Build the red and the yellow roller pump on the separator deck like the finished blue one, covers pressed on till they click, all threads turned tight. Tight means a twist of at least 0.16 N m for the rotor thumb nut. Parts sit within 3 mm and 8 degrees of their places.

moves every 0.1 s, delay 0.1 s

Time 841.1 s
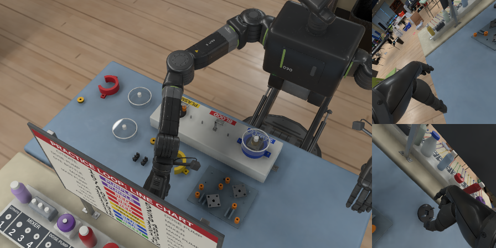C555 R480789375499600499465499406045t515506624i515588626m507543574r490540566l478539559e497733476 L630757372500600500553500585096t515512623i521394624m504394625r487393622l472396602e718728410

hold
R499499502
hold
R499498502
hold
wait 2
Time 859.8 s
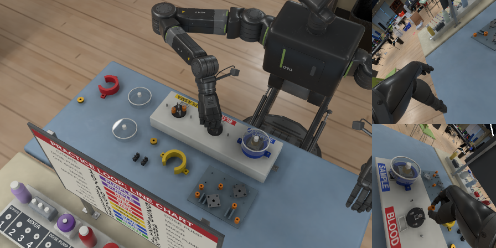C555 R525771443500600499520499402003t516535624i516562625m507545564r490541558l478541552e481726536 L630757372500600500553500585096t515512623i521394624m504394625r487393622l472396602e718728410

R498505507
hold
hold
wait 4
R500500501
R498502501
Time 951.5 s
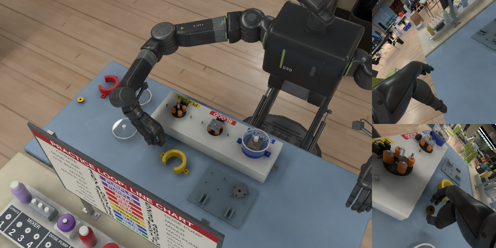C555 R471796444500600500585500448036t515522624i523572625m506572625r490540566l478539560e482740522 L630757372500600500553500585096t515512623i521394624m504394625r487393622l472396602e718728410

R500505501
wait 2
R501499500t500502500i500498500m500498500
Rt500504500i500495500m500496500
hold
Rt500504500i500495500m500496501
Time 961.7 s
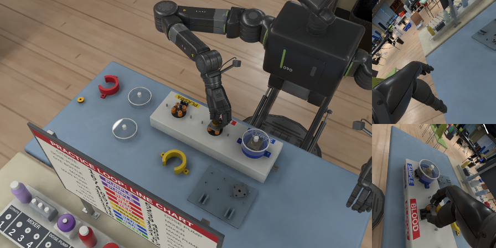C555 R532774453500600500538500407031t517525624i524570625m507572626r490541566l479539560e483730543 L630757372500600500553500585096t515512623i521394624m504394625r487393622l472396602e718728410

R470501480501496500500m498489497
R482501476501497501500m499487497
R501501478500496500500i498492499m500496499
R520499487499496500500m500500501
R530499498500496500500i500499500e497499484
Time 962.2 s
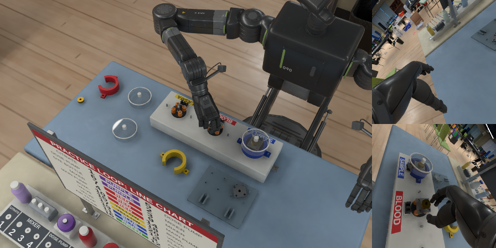C555 R523774445500600500545500411030t515524624i524570625m506568625r490541566l479539560e482731537 L629757372500600500553500585096t515512623i521394624m504394625r487393622l472396602e717728410

R530499513500496501500i500501500m500502500
R526499523500495500500t506504500
R512499527500495499500t512510500
R495499524500496500500
R479499513500496500500t501502500
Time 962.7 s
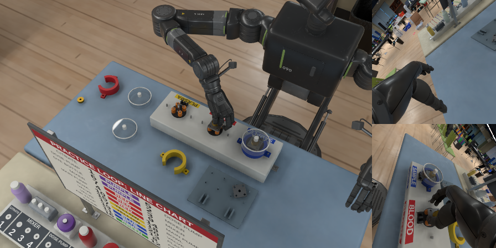C555 R534774451500600500552500415032t515523624i523570625m506570625r490541566l479539560e482730538 L630757372500600500553500585096t515512623i521394624m504394625r487393622l472396602e718728410

R470499500500495500500t499500500
R470500485500496500500
R474501475500497500500m498489498
R488501474500497500500i498494500m499488498
R506500479500496500500i498491499m500497499
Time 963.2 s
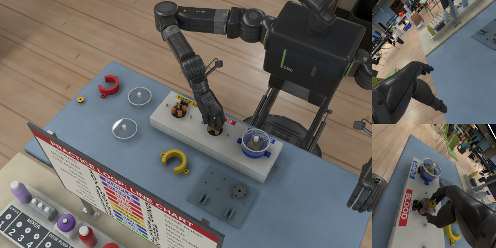C555 R524774449500600500559500419035t516524624i525577626m506572625r490541566l479539560e482731540 L630757372500600500553500585096t515512623i521394624m504394625r487393622l472396602e718728410

R522499491500495501500i500498500m500501500e497499478
R530498504500495501500
R527498518500496500500
R521499528500496499500
R508499529500496499500t512510500
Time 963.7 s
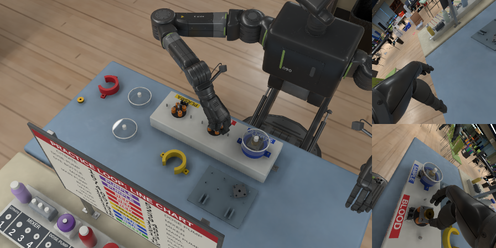C555 R531774446499600500565500424039t505515624i524569625m506570625r490541566l479539560e481731533 L629757372500600500553500585096t515512623i521394624m504394625r487393622l472396602e717728410

R493499523500496500500t506508500
R490500513500497500500t501502500
R495500505t499499500
hold
hold
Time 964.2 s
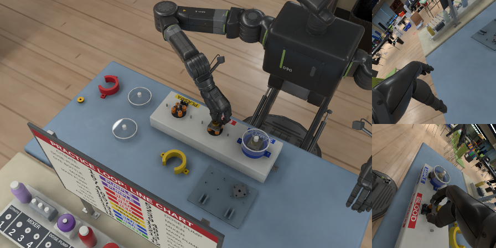C555 R531774455500600500569500428030t516525624i524569625m506570625r490541566l479539560e482731542 L630757372500600500553500585096t515512623i521394624m504394625r487393622l472396602e718728410

hold
R487499496500498500500
R475499489500496500500
R474500479500496500500
R480501472500497501500m498490498
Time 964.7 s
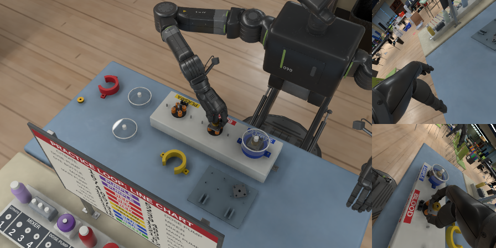C555 R527774452501600500572499431037t515524624i524571626m508580627r490541566l479539560e482731541 L630757372500600500553500585096t515512623i521394624m504394625r487393622l472396602e718728410

R493501473500497501500m499488498e496501472
R510500481500496500500i498492499m500497500e498499473
R524498495500496500500i499498499
R528498510499496501500m500502500
R523499524499495500500i500501500
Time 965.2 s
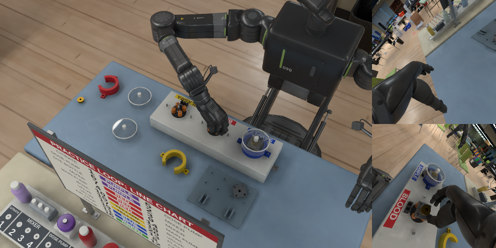C555 R529774443500600500577500436032t513522624i523569625m506568625r490541566l479539560e481732528 L629757372500600500553500585096t515512623i521394624m504394625r487393622l472396602e718728410

R515500532500495499500t506504500m500501500
R502499529500496499500t512510500
R487499519500496500500
R475500503501496500500t501502500
R472500489501495500500t499500500
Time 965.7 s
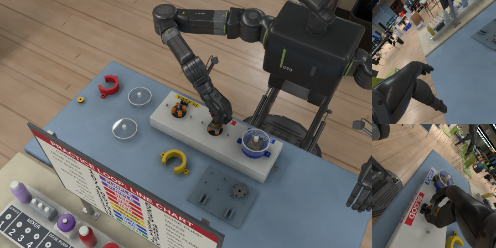C555 R530775455500600500582500443031t517524624i523570625m506570625r490541566l479539560e482731538 L630757372500600500553500585096t515512623i521394624m504394625r487393622l472396602e718728410

R479499475500495500500
R486500468500496500500m498489498
R499500472499497501500m498488497e498500469
R514500483500497501500i498492499m500497499
R525499501500496501500i500498500m500501500
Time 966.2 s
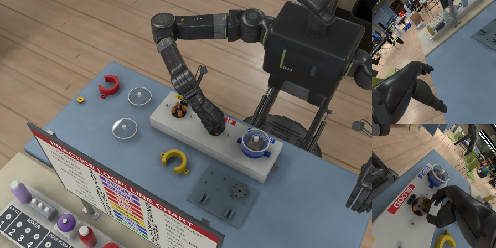C555 R525775443500600500586500450030t516524624i524570625m506568625r490541566l479539560e481733527 L630757372500600500553500585096t515512623i521394624m504394625r487393622l472396602e718728410

R526499516499495500500
R518498527499495500500
R509499533500496499500
R497499530501496499500t512510500
R483499517500496500500
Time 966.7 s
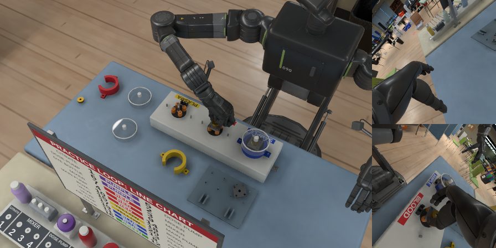C555 R533775453500600500590500457034t513521624i524569625m506570625r490541566l479539560e481732530 L629757372500600500553500585096t515512623i521394624m504394625r487393622l472396602e718728410

R475500498500496500500t501502500
R475500483500495500500t499499500
R484500471500495500500e498500470
R493500467500496501500m498490498
R505500473500497501500m499489498
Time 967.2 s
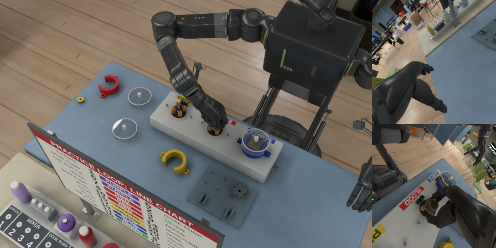C555 R525774448501600500594499465037t516524624i526577626m506574626r490541566l479539560e481733529 L630757372500600500553500585096t515512623i521394624m504394625r487393622l472396602e718728410

R517501486500497500500i498492499m500497500
R524499505500496500500i499498499m500500501
R523498521499495501500m500502500
R513498531500495500500i500501500
R503499535501496499500t510507501m500501500
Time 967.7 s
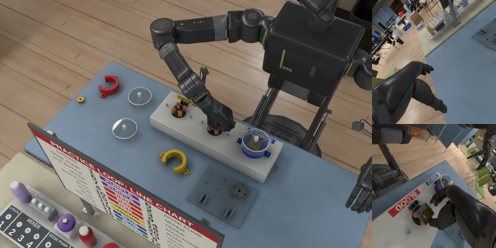C555 R532775446499600499596500472038t502516623i523569625m506569625r490541566l479539560e481733521 L630757372500600500553500585096t515512623i521394624m504394625r487393622l472396602e718728410

R491500529501496499500t518509501
R481499515500496500500t511511499
R475500494500496500500t501502499
R479500478501496500500t498499500e499499479
R490500469500496500500
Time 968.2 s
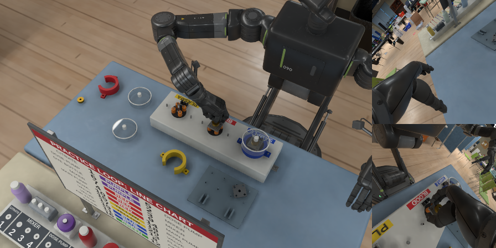C555 R526775454501600500598499480032t518526624i523570625m507575626r490541566l479539560e481733529 L630756372500600500553500585096t515512623i521394624m504394625r487393622l472396602e718728410

R499501466500496501500t498499500m498490498
R511501475499496501500t499499500m499489497
R520500490500496501500i498492499m500497499
R523499510499496501500i499496499m500501500
R519498524499496500500i500499500
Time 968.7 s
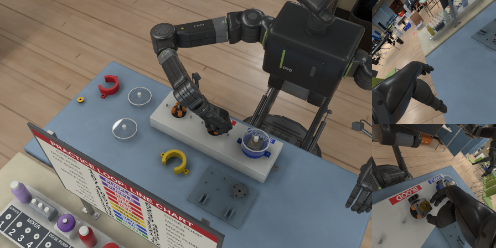C555 R530775442500600501599500488030t515524624i523569625m506568624r490541566l479539560e481734514 L629757372500600500553500585096t515512623i521394624m504394625r487393622l472396602e718728410

R507498533500496500500i501501500
R496499535501496499500t509506501
R485500527502496499500t518510501e499496523
R479499512500496499500t510511499
R483499502500497500500t501503499
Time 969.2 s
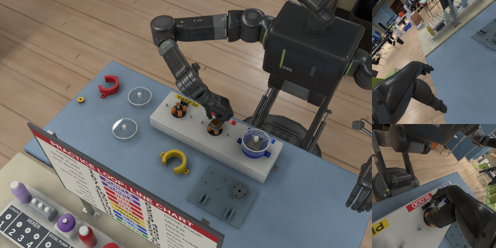C555 R529775455500600500600500496031t516524625i524569625m506570625r490541566l479539560e481734525 L630756372500600500553500585096t515512623i521394624m504394625r487393622l472396602e718728410

Rt498499500
hold
hold
Rt499499500
R497499494500499500500
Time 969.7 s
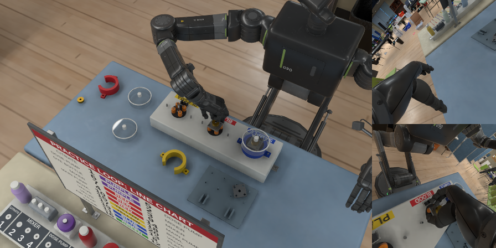C555 R526775455500600500600500498031t516524624i524569625m506570625r490541566l479539560e481733526 L630757372500600500553500585096t515512623i521394624m504394625r487393622l472396602e718728410

R491500481500498500500
R494500471500496500500
R501500466499496501500m499494499
R511501472499496501500i499498500m498488498
R519500485500496501500i497492499e503499478
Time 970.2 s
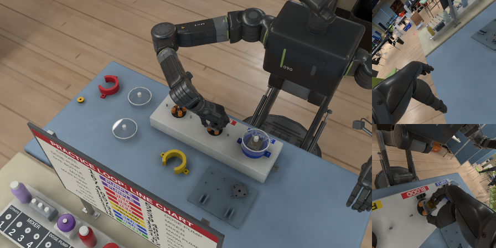C555 R526775445500600500600500504035t515524624i526576626m507571625r490541566l479539560e482735515 L630757372500600500553500585096t515512623i521394624m504394625r487393622l472396602e718728410

R522499505500496500500i498494499m500499500e501498493
R519498523499496500500i499499500e498498511
R507499532499496500500i500501500
R494500534500495500500m500501500
R484500528501495499500t511509500
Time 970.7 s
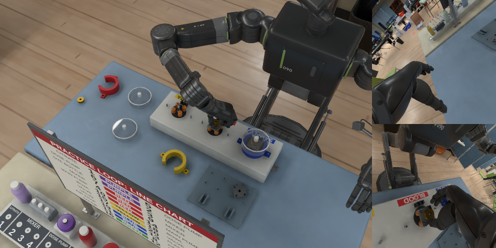C555 R532775450499600499599501512040t505515624i523569625m506569625r490541566l479539560e482734513 L630757372500600500553500585096t515512623i521394624m504394625r487393622l472396602e718728410

R478499514501496499500t511513500
R478499494501496500500t504506500
R484500478501495500500t500501500
R497500470500495500500t498498500
R508500466499497501500e505498465
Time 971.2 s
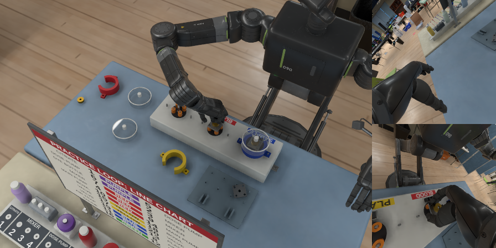C555 R524775451501600501598499521034t517526624i523570625m508579626r490541566l479539560e481735516 L630757372500600500553500585096t515512623i521394624m504394625r487393622l472396602e718728410

R512501480499497501500i500498500m498488498
R509500505499496501500i498492499m499493499
R505500520i499493500m500499500
R502500516500499500500
Rm500502501
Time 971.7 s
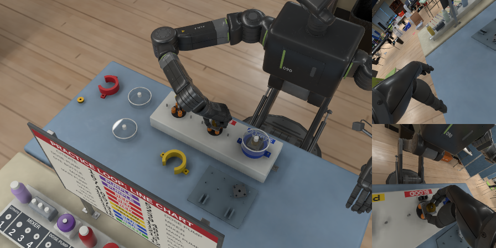C555 R528775447500600499597500526031t514523624i522568625m506568625r490541566l479539560e482734510 L630757372500600500553500585096t515512623i521394624m504394625r487393622l472396602e718728410

R500500505501499500500
hold
Rt502502500i502500500m500498500
Rm500495500
hold
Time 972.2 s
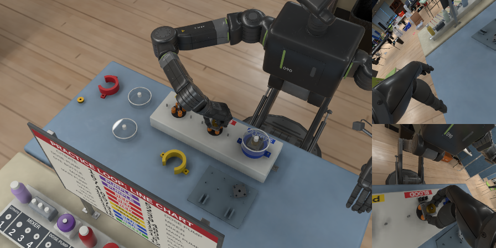C555 R529775448500600499596500526031t513521625i522567625m506568625r490541566l479539560e482734510 L630757372500600500553500585096t515512623i521394624m504394625r487393622l472396602e718728410

Rm500495500
R500500501501502500500t502503500m501500500
R500500501501508500500t503513498i499496499m500496498r500500499l500500499
R500500501500517500500t504522495i499491498m500492497r500500497l500500497
R500500502500530500500t505529491i498488496m499488495
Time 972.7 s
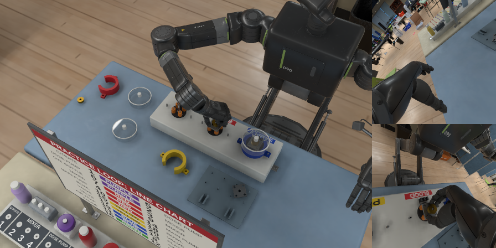C555 R528775448500600500598500519028t512522625i523565625m506564625r490541565l479539559e482734511 L630757372500600500553500585096t515512623i521394624m504394625r487393622l472396602e718728410

R500500503500541500500r500500497l501500497
R500500503500547500500t509529492i498488497m499489496r499500497l501501498e498493544
R501500503500546499500l501501498
R501500504500536499500t517525493i498488497r500500497l500500498
R500499502500485500500t512520493i498487496m500490496l500500498
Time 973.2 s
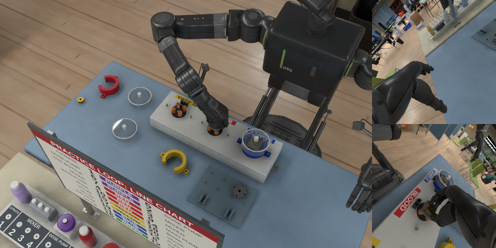C555 R528775448500600500587500451013t505533622i523563625m505559624r490541561l479540555e481732528 L630757372500600500553500585096t515512623i521394624m504394625r487393622l472396602e718728410

Rr500501497l500500498
Rt509519493i498485495l500501498
hold
Rt507520493m500493497r500501498l500501498
R500500504500502501500
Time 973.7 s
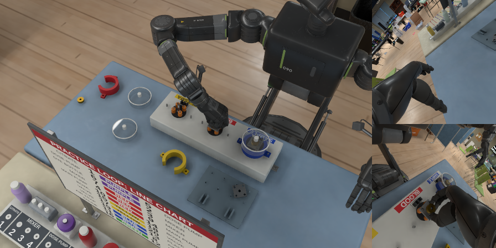C555 R528775447500600499595500469013t508533622i523564625m506558624r490541557l478541552e481733525 L630757372500600500553500585096t515512623i521394624m504394625r487393622l472396602e718728410

R500500503500505500500
R500500503500510500500
R500500503500514500500t507520493r499501500
R500500503500514500500
hold
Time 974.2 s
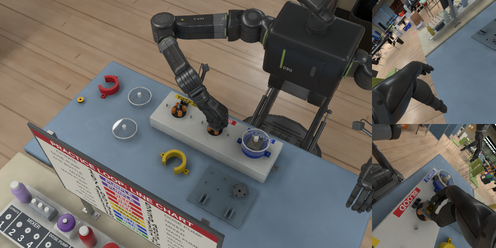C555 R528775447500600499589500455012t506533622i523563625m506558624r490542556l478541551e481733528 L630757372500600500553500585096t515512623i521394624m504394625r487393622l472396602e718728410

hold
hold
R500500503501504500500
R500500503500509500500
R500500503500513501500t507519494i499487496m500491496
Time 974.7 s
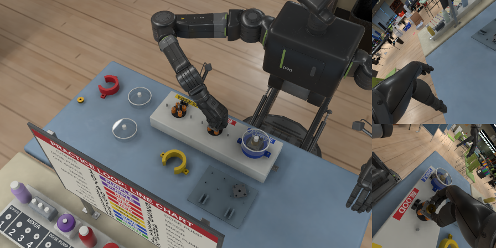C555 R528775447500600500585500448012t506533622i523563625m506558624r490543556l478541551e481733530 L630757372500600500553500585096t515512623i521394624m504394625r487393622l472396602e718728410

R500500503500515501500
R501500503500510500500
hold
R500500503500501500500
hold
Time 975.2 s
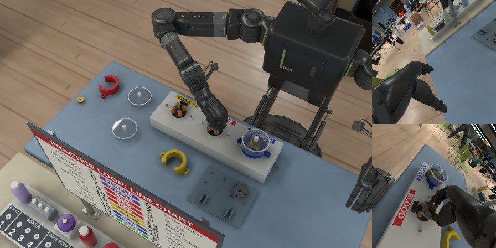C555 R528775447500600499576499435011t504534622i525561625m507558624r490543556l478541551e481732534 L630757372500600500553500585096t515512623i521394624m504394625r487393622l472396602e718728410

hold
R500500503501504500500
R500500503501508500500
R500500503500513500500t510518494i497489496
R501500503500515501500
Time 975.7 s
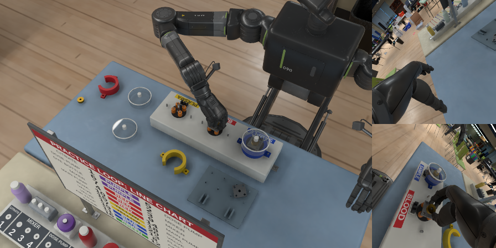C555 R528775447500600499570500429011t504534622i525561625m507558624r490543556l478541551e481732535 L630757372500600500553500585096t515512623i521394624m504394625r487393622l472396602e718728410

R501500503500511500500
hold
hold
R501499503501504501500
R501499503501508501500e500495502
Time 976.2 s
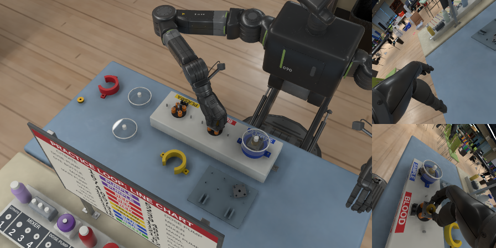C555 R528775448500600499561499420011t504534622i525561625m507558624r490543556l478541551e482732537 L630757372500600500553500585096t515512623i521394624m504394625r487393622l472396602e718728410

R501500503500513500500
R501500503500515500500t511518494m499490495
R501499503500511500500
Rt513519494
hold
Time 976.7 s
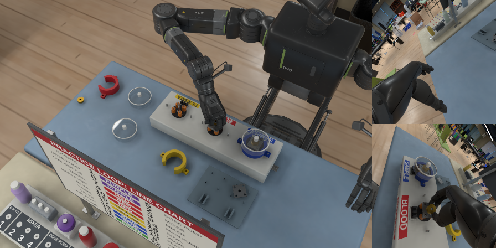C555 R528775448499600499544499410010t503535621i525561625m506559624r490543556l478541551e482730539 L630757372500600500553500585096t515512623i521394624m504394625r487393622l472396602e718728410

hold
R500499501500500500500
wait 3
R502499502t512518494m499491496
R503500503501499500500t512514496i497492497m500494497r500500501l500500501
R503499503501492500500t511503500i499499499m500502500r500500502l501499503
R503499503501483500500t510492502i500506500m501510501r500498506l501498507
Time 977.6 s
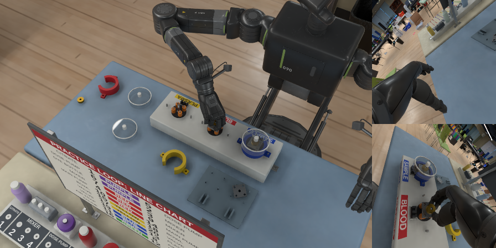C555 R528775447500600499545499410010t505535622i524562625m506558624r490543556l478541551e482730539 L630757372500600500553500585096t515512623i521394624m504394625r487393622l472396602e718728410

R503500503500472500500t510489503i500507501m500511502l500499504
R503500502500462500500t511489502m500510501r500499503l500499502
R502500501500457501500t507493501i499505501m500504501r500500502l500500502
R501500500501455500500t501499500m500501500r500500502
R500500500501455500500e499504462
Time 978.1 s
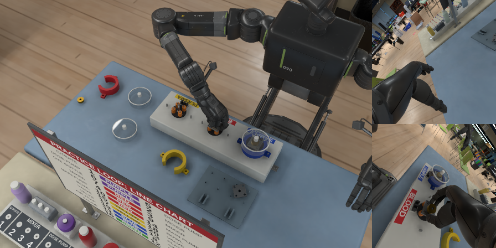C555 R528775448499600499583500444032t517523624i524569625m506570625r490541562l478539557e481732532 L630757372500600500553500585096t515512623i521394624m504394625r487393622l472396602e718728410

R500501500501455500500t498502500r500500502l501500502
R500500501500456501500r500500502
R501500501500458500500i501500500
R501500502501473500500i501500500r500499501
Ri501500500
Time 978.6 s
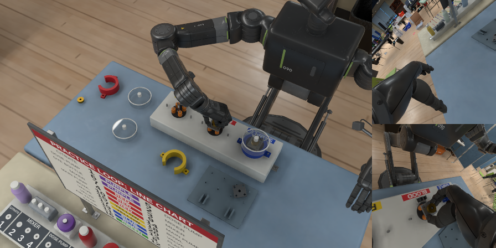C555 R528775448500600499598500517032t515524624i523571625m506570625r490541565l479539559e482735512 L630757372500600500553500585096t515512623i521394624m504394625r487393622l472396602e718728410

R500500501500498501500
Ri501499500
Rt499501500
R499500501t500505500i500495500m500495500
Ri499495500
